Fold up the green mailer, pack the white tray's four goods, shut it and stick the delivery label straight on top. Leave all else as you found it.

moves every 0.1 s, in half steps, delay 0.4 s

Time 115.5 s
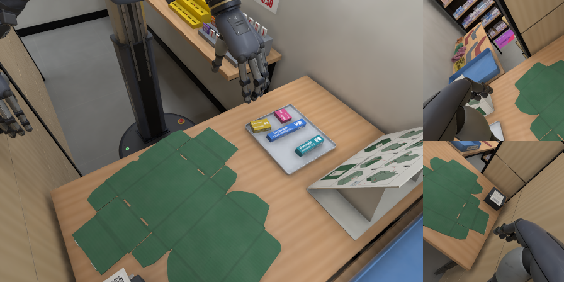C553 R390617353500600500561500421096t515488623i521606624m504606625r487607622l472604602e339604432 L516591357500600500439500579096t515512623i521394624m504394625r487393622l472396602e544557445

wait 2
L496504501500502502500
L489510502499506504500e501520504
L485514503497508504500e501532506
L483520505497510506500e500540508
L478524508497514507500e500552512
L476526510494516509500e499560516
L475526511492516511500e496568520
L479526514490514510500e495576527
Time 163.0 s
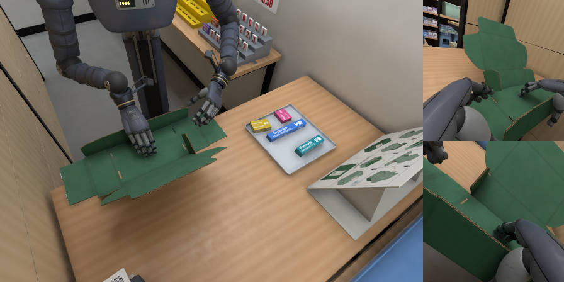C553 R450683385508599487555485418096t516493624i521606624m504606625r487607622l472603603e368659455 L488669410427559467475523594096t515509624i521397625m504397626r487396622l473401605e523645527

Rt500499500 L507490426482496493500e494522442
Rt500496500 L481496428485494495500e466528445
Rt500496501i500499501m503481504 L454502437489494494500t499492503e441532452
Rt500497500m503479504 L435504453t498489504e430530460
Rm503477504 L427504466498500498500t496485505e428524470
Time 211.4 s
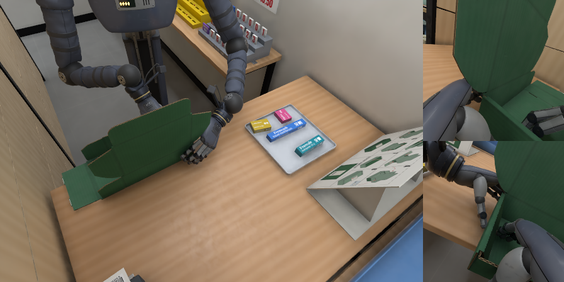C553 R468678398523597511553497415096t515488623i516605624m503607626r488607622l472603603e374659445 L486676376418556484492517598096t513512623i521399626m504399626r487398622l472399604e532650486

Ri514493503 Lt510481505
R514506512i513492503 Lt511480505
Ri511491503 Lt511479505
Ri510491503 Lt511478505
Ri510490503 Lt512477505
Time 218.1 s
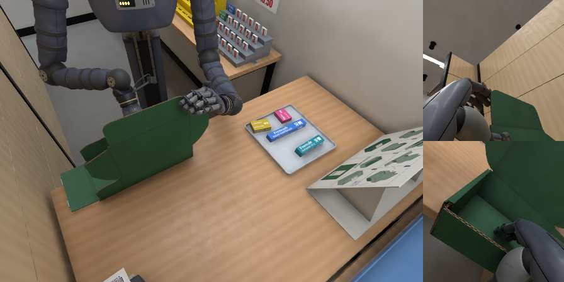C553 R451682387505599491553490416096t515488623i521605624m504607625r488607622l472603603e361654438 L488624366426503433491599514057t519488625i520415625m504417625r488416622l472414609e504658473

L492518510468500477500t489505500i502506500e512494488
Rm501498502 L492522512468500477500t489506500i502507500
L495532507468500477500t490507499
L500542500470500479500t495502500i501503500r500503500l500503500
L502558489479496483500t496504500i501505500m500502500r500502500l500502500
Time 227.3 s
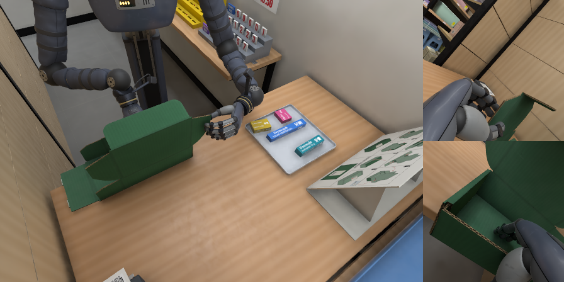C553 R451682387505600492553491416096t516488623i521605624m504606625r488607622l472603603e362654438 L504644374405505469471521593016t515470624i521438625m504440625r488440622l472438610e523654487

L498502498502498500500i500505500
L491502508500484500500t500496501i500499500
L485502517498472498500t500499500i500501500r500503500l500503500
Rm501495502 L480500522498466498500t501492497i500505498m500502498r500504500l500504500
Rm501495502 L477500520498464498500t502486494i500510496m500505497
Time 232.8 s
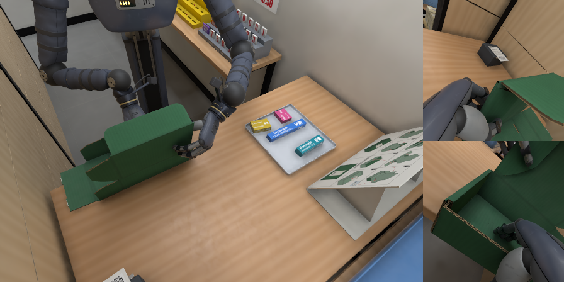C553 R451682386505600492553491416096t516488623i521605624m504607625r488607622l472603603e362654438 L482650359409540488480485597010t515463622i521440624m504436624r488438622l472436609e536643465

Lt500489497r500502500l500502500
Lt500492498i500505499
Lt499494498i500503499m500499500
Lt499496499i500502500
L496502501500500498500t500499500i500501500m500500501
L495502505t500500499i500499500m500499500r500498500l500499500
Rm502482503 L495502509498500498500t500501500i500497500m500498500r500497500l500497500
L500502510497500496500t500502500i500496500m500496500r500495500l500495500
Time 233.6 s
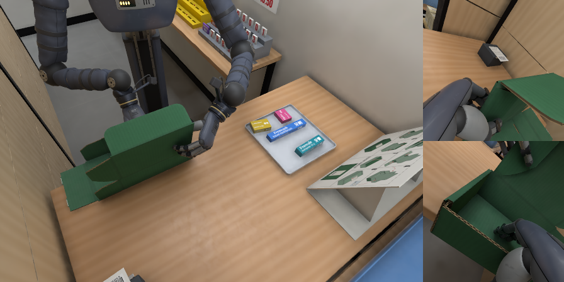C553 R451682386505600492553491416096t516488623i521605624m504607625r488607622l472603603e362654438 L482649359409540488480485597008t514463623i521440624m504439624r488441622l473439609e536643465

Rm502481503 L502500512497498496500t500505500i500496500m500495500r500494500l500494500
L502500514498498498500t501514500i500488500m500490500r500488500l500489500
L505502515498500498500t501516500i500488500m500491501l500489500
L509502515497500496500t501511501i500493500m500497501r500495500l500495500
L508500513t501514500i500492500m500492501r500491500l500491500
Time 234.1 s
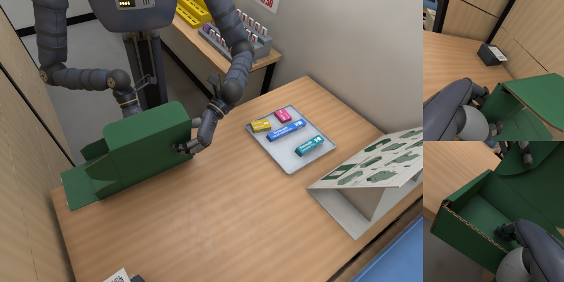C553 R451682386505600492553491416096t516488623i521605624m504607625r488607622l472603603e362654438 L481649361410542486479487597019t514468623i521434625m504435624r488436622l473434609e537644468

L506502513499500496500t501513499i500495500m500491500r500491500l500491500
Rm501481503 L509504517499500494500t501511499i500497500m500492500l500494500
L514506520499498492500t500500501m500497500l500498500
L518508523498498490500i500502500m500501500r500503500l500503500
L523508524498500490500t500493501i500503500m500502500r500506500l500505500
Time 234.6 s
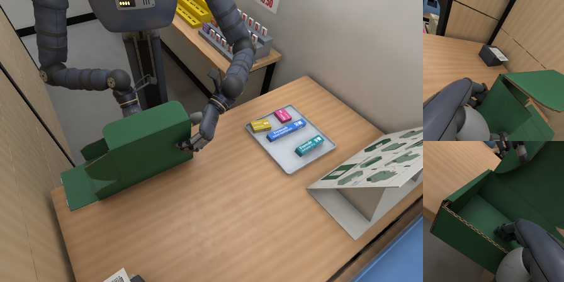C553 R451682386505600492553491416096t516488623i521605624m504607625r488607622l472603603e362654438 L483649366412544485478490597055t515491624i521419625m504422625r488421622l473418609e539644473

L526508522502500487500t500496500i500502500m500501500r500502500l500502500
L530508519503502483500t499500500i500498500m500497500r500495500l500497500
L538508520504502479500t500503500i500496500m500495500r500491500l500494500
Rm502481504 L540508517504502479500t500503500
L526504508504502487500
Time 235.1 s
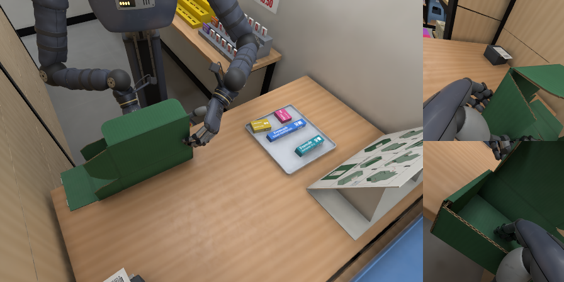C553 R451682386505600492553491416096t516488623i521605624m504607625r488607622l472603603e362654438 L488651372417553483476493597055t515489624i521419625m504420625r488423622l473420609e543642480

Lm500499500l500498500
Rm502481503 Ll500498500
Ll500498500
Rm502482502 L500502498
hold
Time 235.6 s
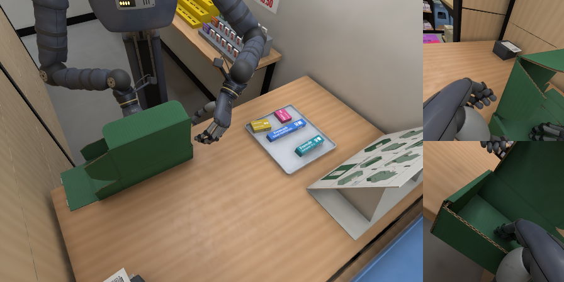C553 R451682386505600492553491416096t516488623i521605624m504606626r488607622l472603603e362654438 L496653376424564486477493597062t515492624i521415625m504415625r488414622l473414609e549638482

L500502500
hold
Rm502482502
hold
L500502498
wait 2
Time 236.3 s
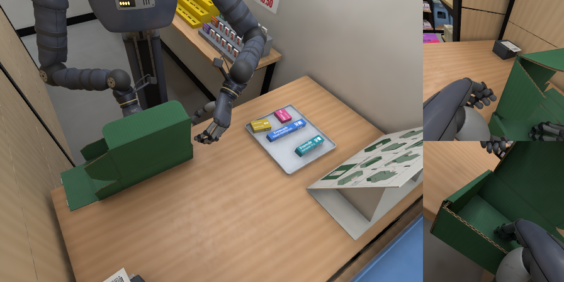C553 R451682386505600492553491416096t516488623i521605624m504606625r488607622l472603603e362654438 L495653377424564486477493597062t515492624i521415625m504415625r488414622l473412609e549638483

hold
hold
hold
hold
Rm502483502
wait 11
Rm503483503
hold
hold
hold
hold
Rm502482503
hold
hold
hold
hold
hold
hold
Rm501482503
hold
hold
hold
Rm502482503
hold
hold
hold
hold
hold
R504486497513502506500 L497504539505502485500t500495500i500505500m500505500r500505500l500505500
R506442487513504506500 L490508579511506472500
R491412481507502503500m500494501 L481508585512506467500t500499500i500501500m500501500
R464406482500500500500m499512498 L472508574512506465500t500494500i500503500m500501500
R444424471498502498500m498515497 L466508559512508465500t500498500i500501500
R438444458500504500500m499512498 L461508545512510465500t500495500i500503500m500502500
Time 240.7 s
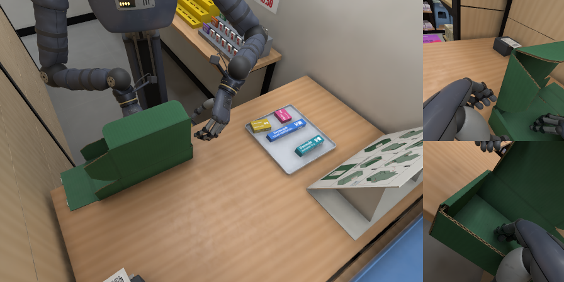C553 R452677385503600496552495415095t516488623i521605624m506591628r488607622l472603603e365654435 L495654385431572491478492597055t515489624i521419625m504418625r488418622l473416609e551636487

R433462443502508502500 L453510531511512468500t500501500i500499500m500501500
R433474431502510502500 L442514518509514468500i500499500
R431484423504508501500 L429514500507516468500i500499500
R436492424504508501500 L418510482507516468500t500505500i500496500m500496500r500497500l500497500
R461498452 L414506462502512467500t500507500i500494500m500494500r500494500
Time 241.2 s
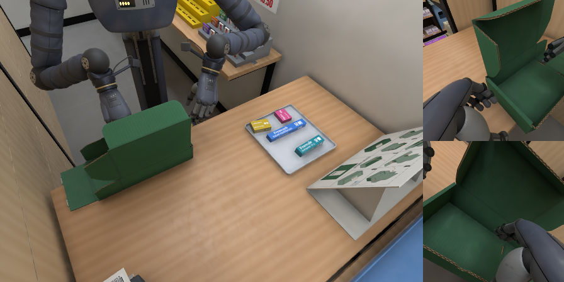C553 R439659377503600495550494414096t516488623i521605624m504605626r488607622l472603603e361650428 L487657400455589502481489598049t515485625i521421625m504420625r488419622l473417609e552635487

R487500484 L420502447496508468500t500504500i500497500m500497500r500497500l500497500
L432500447488506470500t500509500i500491500m500491500r500491500l500494499
L448502448484504468500t500508500l500494499
L482510442481500471500l500496499
L513520439477498476500l500497499e497484474
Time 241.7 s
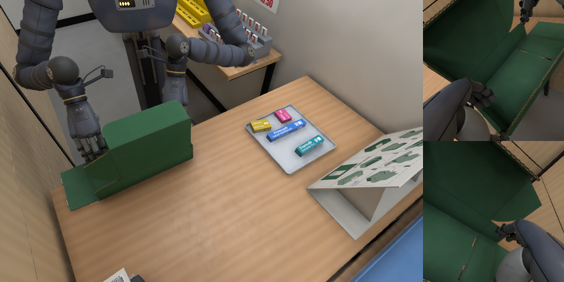C553 R425656360502600498544497410096t516488623i521605624m504606626r488607622l472603603e352644422 L468660396485598510490489599060t515491625i521415625m504415625r487415622l473414609e535642462

Re495496497 L532542462483498483500
L537562493490498492500
L537576516495500497500
L539574524
L532548521
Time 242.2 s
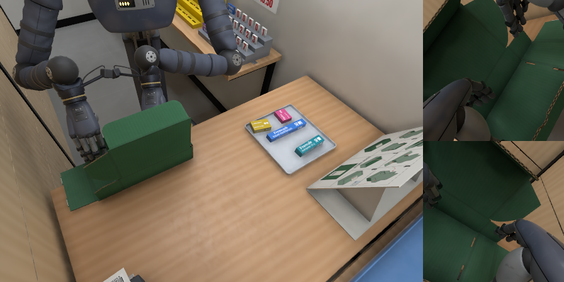C553 R425656361502600498544497410096t516488623i521605624m504606626r488607622l472603603e352644421 L464665379513599493490509599076t515499625i521407625m504407625r487407622l473406607e524640446

R500502500t499510501i500496501m500496499r500496500l500496502 L527518515
R499506506505498491500t499518502i500488501m500488500r500488500l500490505 L530502519500506500500
R496510513509496482500t499516501i500486501m500489500r500488500l500490505 L537500524500514500500e554480529
R495510515511494480500t500513500i500489500m500488500r500488500l500489503 L539498528500518502500e561474532
R494510513512494478500t500510500i500490500m500488500r500488500l500489502 L541498527500516502500e557472535
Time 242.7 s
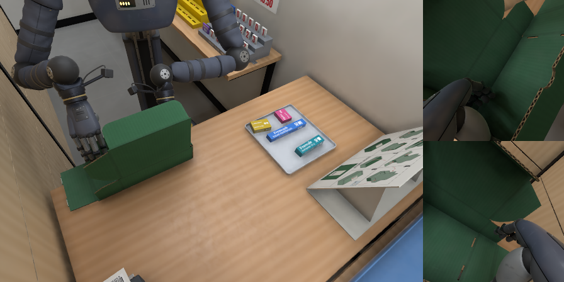C553 R425656361502600498544497410096t516491623i521604625m504605625r488605622l472602604e351644421 L473679384515598491490511599076t515499625i521407625m504407625r487407622l473405607e531642457

R494512513512494478500t500506500i500490500m500488500r500488500l500493501 L541500525500516500500
R494514513512494478500t500505500i500499500m499500500r500495500l500501500 L541502525500516500500
R494514513512494478500t501516498i500495499m500499499r500497500l500500499 L541500525500516500500
R496510513511496480500t500502500i500498500m500498500r500498500l500498500 L537498524500516500500
R497506509506498489500t501509498i500491499m500492499 L523500514500510500500
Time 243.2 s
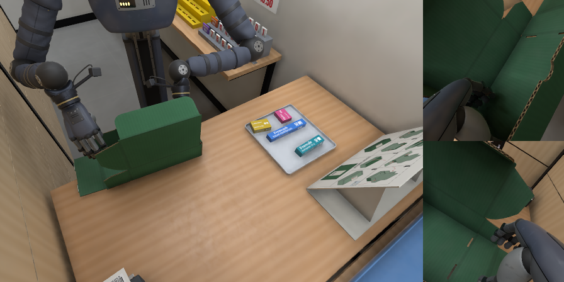C553 R425658364519598507548497412060t515511624i521586626m504587625r488586622l472584609e347644427 L483679390513599489503511599076t515499625i521407625m504407625r487407622l473405607e543637464

Rt500492501i500499500m500496500l500499500 L509500505
Ri500501500
hold
hold
hold
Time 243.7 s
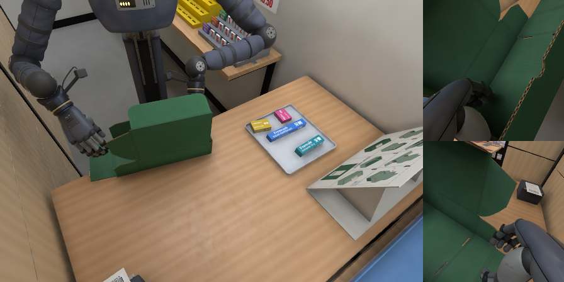C553 R424660368534593516551497414042t515522623i521577625m504580625r488581622l472583609e342644434 L491679395512598487515511598076t515499625i521407625m504407625r487407622l473405607e555630474

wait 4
B500500502
B500500505
B500500509
B500500511
B500500513
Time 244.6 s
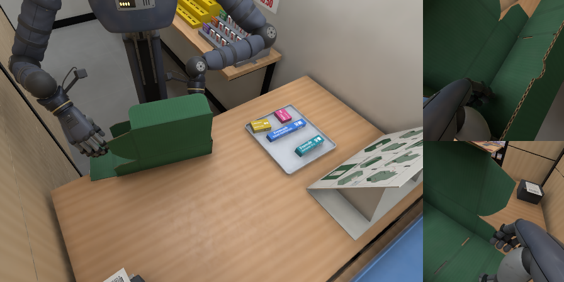C553 R424661367534593517551497414051t515514625i521580625m504580625r488581622l472583609e342644434 L491679395512598487515511598076t515499625i521407625m504407625r487407622l473405607e555629474

B500500514
B500500515
B500500516
B500500517
Ll499500500 B500500516
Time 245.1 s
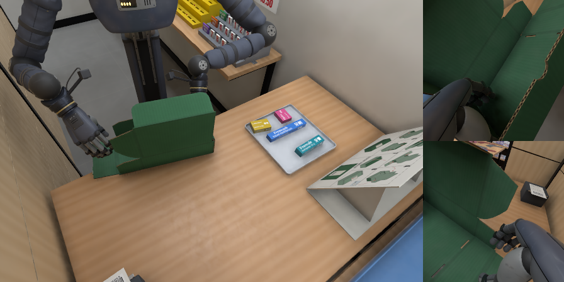C553 R428661367533593518554497416051t515514625i521580625m504580625r488581622l472583609e344644431 L494679397512598488512511599076t515499625i521407625m504407625r487407622l473405607e555629478

B500500516
B500500515
B500500514
B500500511
B500500509
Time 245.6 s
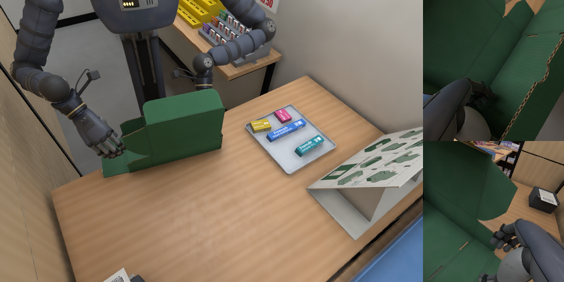C553 R436661367532593520559497419051t515514625i521580625m504580625r488581622l472583609e349644425 L500679401513598488506511599076t515499625i521407625m504407625r487407622l472406607e556629487

B500500507
B500500505
Ll499498499
B500500502
Ll499497499 B500500503
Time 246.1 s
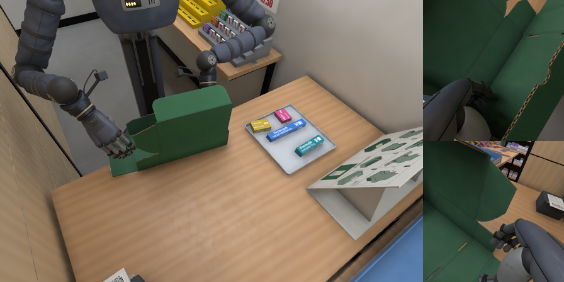C553 R442661367531593521562497422051t515514625i521580625m504580625r488581622l472583609e351644421 L504679404514598489501511599076t515499625i521407625m504407625r487407622l472407608e556629491

B500500506
Ll500496498 B500500509
Ll500499499 B500500512
B500500513
B500500514
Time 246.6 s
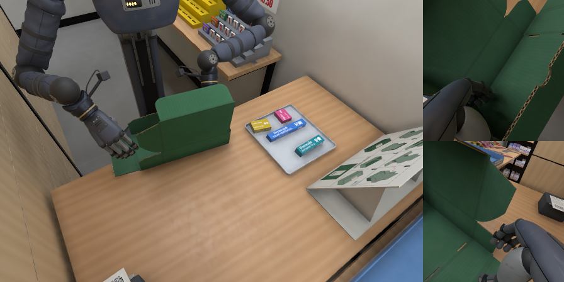C553 R444661367531593522564497423051t515514625i521580625m504580625r488581622l472583609e353644420 L506679405514598489500511599076t515499625i521407625m504407625r487407622l472406607e556629493

B500500516
B500500517
Ll499496498 B500500516
B500500515
B500500515
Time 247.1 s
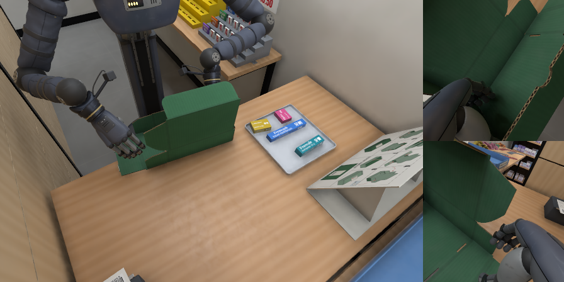C553 R450661368529593523567497426051t515514625i521580625m504580625r488581622l472583609e356644416 L510679409514598490495511599076t515499625i521407625m504407625r487407622l473407608e556629500

Ll498496498 B500500514
B500500512
Ll498496498 B500500509
Ll499496498 B500500507
B500500505
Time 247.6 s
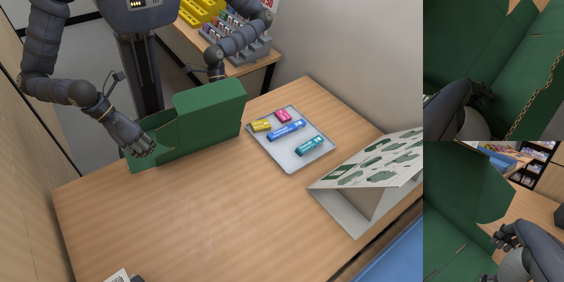C553 R457661369528593525572497430051t515514625i521580625m504580625r488581622l472583609e361644411 L514679414515598491489511599076t515499625i521407625m504407625r487407622l473407608e555629507

Ll499496498
hold
hold
R492496513506508487500t500494500i500506500m500506500r500505500l501503500 Ll499496498
R487492527513514475500
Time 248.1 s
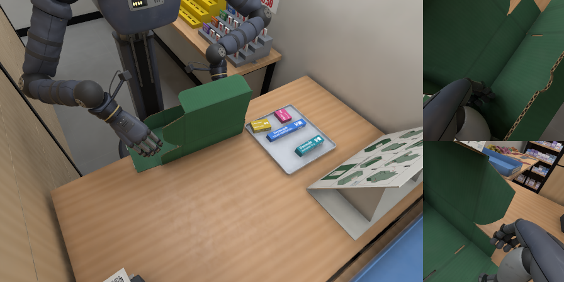C553 R461661370527593526574497433051t515514625i521580625m504580625r488581622l472583609e363644410 L517679416515598491486511598076t515499625i521407625m504407625r487407622l472406607e555629510

R484490534516518470500i500504500
R490496535514518471500l500501500 L498498500t500503500i500497500m500497500r500497500l499496498
R517516540510512485500l500501500 L487496488503492506500l500497499
R545536546508508501500l500501500 L475494475505484513500m500497500l500498499
R559546547507506509500l500501500 L472494468507482513500
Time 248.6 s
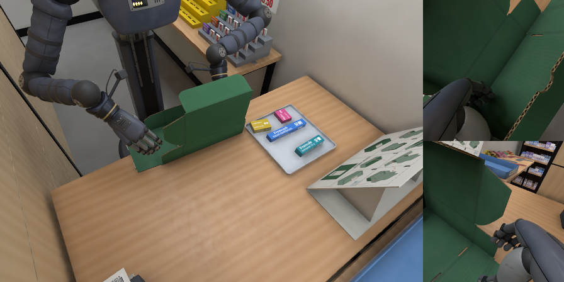C553 R460660373537588528570494428060t515510625i521584625m504584625r488585622l473585609e359645416 L517679416515598491486511598076t515499625i521407625m504407625r487407622l472405607e555629510

R559548547505506509500l500501500 L470494468507482513500
R557546549505506509500 L469492470507482513500
R551542548505506507500 L469492476507482513500
R530524532502500504500 L477496491503484508500
R506508515500492502500 L485498508500488502500
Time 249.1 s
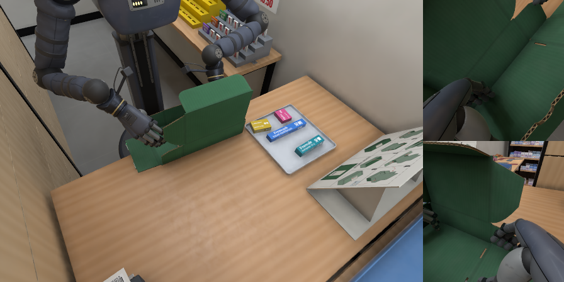C553 R468666386548582531560495420063t515508625i521585625m504586625r488586622l473587609e366654432 L511678411507600496475506597083t515502625i521405625m504404625r487404622l472403606e550635500

R493500505500488500500 L488500519500490500500
R491500505500490500500 L488500519500490500500
R496500503500494500500 L493500511
L498500502
R505500493 L505500491e505494491
